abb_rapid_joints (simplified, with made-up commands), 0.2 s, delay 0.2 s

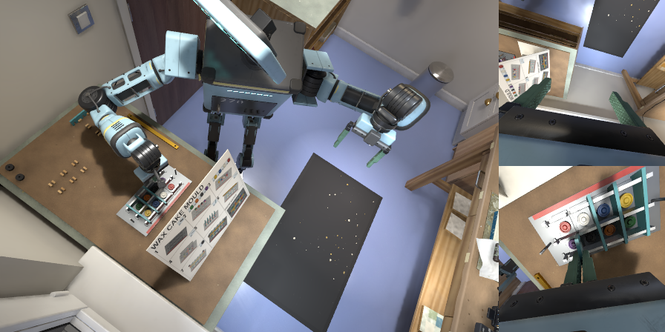R joints 70 62 -47 120 -103 104 2, 409 -324 947, -1 0 -100, 74 -67 -1, 5. L joints 126 62 -54 108 -72 116 -156, 402 325 1279, 29 -17 -94, 51 86 0, 110. Torso joints 453. Base. Camera 782 -131 1974, -40 16 -90, -1 98 18
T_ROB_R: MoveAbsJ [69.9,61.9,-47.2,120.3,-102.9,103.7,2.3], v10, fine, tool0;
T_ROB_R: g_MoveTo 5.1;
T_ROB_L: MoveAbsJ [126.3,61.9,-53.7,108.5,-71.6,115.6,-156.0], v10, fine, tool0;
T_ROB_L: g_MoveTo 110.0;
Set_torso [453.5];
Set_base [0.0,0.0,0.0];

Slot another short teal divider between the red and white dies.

T_ROB_R: MoveAbsJ [75.6,54.3,-54.7,114.8,-105.5,102.9,-4.5], v200, fine, tool0;
T_ROB_R: g_MoveTo 0.1;
T_ROB_L: MoveAbsJ [126.1,62.0,-53.8,108.6,-71.6,115.4,-156.0], v10, fine, tool0;
Set_torso [454.5];
Set_base [-0.2,0.1,0.0];
